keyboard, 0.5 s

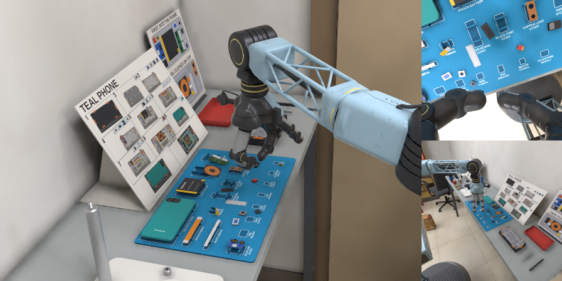R 62 651 1132, 0 100 4, 67 -3 74, 13, tips 0 -19 158, 30 119 162, 0 17 160, -30 125 157. Camera 759, -3 46 89, 100 7 0

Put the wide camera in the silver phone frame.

> a5 r9 s38 k1 q2
